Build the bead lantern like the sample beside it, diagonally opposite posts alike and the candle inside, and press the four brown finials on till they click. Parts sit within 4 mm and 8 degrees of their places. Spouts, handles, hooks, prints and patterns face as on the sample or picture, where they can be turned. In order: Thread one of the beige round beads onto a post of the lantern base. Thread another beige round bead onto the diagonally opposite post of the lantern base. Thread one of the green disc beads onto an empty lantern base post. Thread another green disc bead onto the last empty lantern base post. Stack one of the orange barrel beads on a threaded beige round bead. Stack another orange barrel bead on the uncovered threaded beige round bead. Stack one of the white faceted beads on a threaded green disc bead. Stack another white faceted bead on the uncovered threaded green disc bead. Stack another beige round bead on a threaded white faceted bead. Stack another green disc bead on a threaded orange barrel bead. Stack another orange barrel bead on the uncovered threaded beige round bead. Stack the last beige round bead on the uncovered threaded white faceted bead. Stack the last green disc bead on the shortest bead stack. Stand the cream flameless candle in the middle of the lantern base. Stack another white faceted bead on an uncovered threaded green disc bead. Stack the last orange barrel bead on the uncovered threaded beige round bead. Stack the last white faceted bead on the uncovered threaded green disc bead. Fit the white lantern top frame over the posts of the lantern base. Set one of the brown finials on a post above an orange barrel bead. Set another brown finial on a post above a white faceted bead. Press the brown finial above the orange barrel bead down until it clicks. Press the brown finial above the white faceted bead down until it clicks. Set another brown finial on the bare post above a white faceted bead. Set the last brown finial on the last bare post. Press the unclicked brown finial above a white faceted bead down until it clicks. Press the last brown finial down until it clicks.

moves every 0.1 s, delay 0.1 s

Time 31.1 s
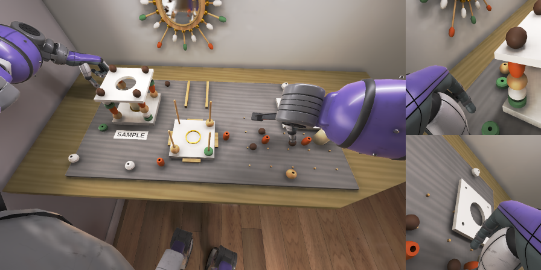C559 R573603315537590478547502588020t515522625i515571626m507543574r490541566e602535261 L407606373525595479436500424024t515480625i515427625m506456574r490460566e402545301 E520559

R522503502
R510502501500501499500
hold
R499500500
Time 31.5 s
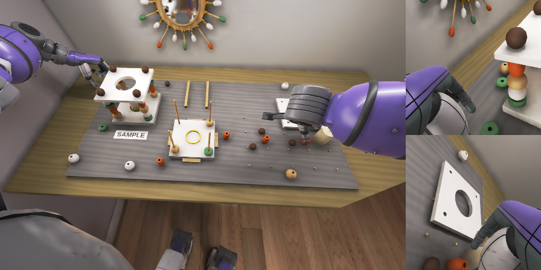C559 R581604316541588476550500586020t515522625i515571626m507543574r490541566e603535260 L407606374525595479436500424024t515480625i515427625m506456574r490460566e402545301 E520559

hold
L502503499
L504511497
L506516496
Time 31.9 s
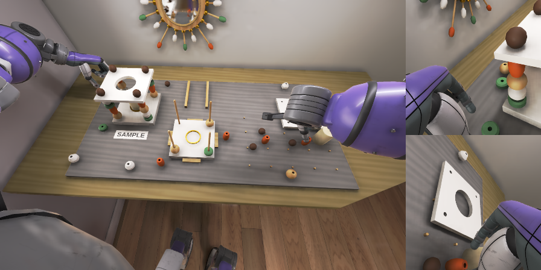C559 R581604316541588476550500586020t515522625i515571626m507543574r490541566e603535260 L407608373525595479436500424024t515480625i515427625m506456574r490460566e401545300 E520559

L507518495
L506515496t500494500i500504500
L503510497
L502505498i500504500
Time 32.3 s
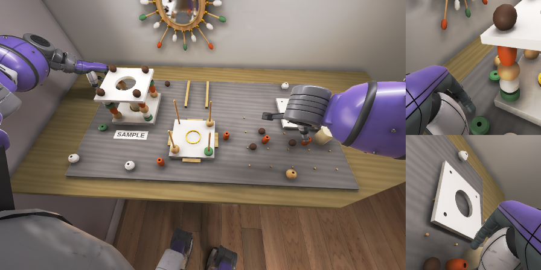C559 R581604316541588476550500586020t515522625i515571626m507543574r490541566e603535260 L410614371525595479436500424021t515478625i515428625m506456574r490460566e401548298 E520559

Lt500495500i500504500
Lt500495500i500504500
Lt500495500i500504500
Lt500493499i500505500
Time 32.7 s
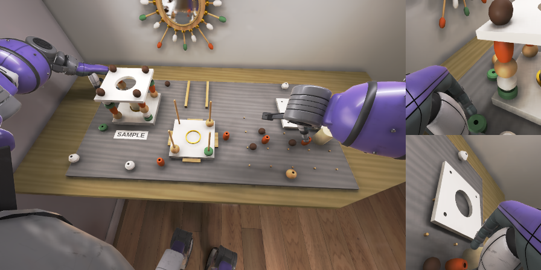C559 R581604316541588476550500586020t515522625i515571626m507543574r490541566e603535260 L410614371525595479436500424015t515475625i515433625m506456574r490460566e400548298 E520559

Lt500495499i500502500
L501501500t501490497i501507498m500500498r500500499
L501499500t501485496i502512496m500500497r500500497
L500491500
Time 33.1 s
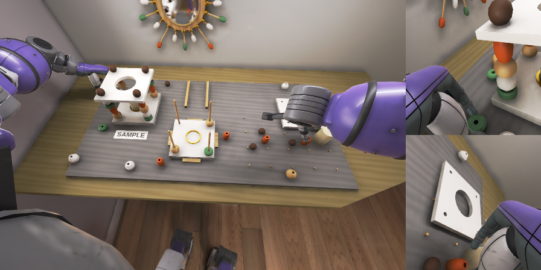C559 R581604316541588476550500586020t515522625i515571626m507543574r490541566e603535260 L410614371525595479435500424012t515472624i516434625m506456573r490460565e400548298 E520559

L499478500t500492498i501507498m500500497r500500497
L499465500500498500500t500494499i500505499m500500497r500500497
L500455500500496499500i500506499m500500497
L500449500500494499500m500500497r500500497e480472485
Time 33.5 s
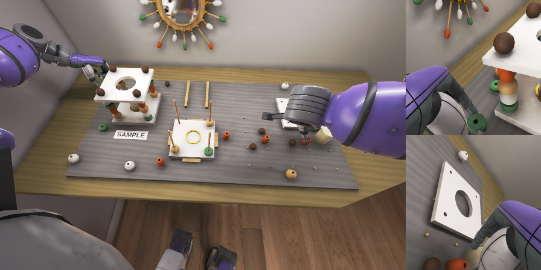C559 R581604316541588476550500586020t515522625i515571626m507543574r490541566e603535260 L410601371525595480438500422013t515472624i515433625m507456569r490460561e394542293 E520559

L500446500500492500500t501492498i501508498m500500497r500499498
L503447497499492500500t501491498i502509498m500500497r500499498
L510451493499492499500t501489497i502511497m500500497r500499498
L518454488500492499500t501488497i502512497m500500497r500499498
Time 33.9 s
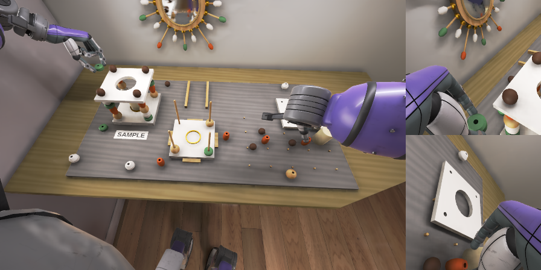C559 R581604316541588476550500586020t515522625i515571626m507543574r490541566e603535260 L412579370528594482447500415013t515472624i516434625m507456565r490459558e386531286 E520559

R500500500 L527463482500492500500t501486496i501513496m500499498
L535475476500492500500i501514496m500499498r500499499
L541487473500492499500r500499499
L544497471500492499500
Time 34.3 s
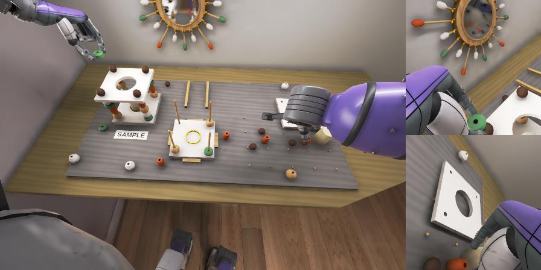C559 R581604316541588476550500586020t515522625i515571626m507543574r490541566e603535260 L426567361529595487458500409012t515472624i515434625m507455563r490458556e380521275 E520559

L544504471499492499500
L544508470499492499500e496494488
L545509471500491499500e498497493
L545510471500491499500
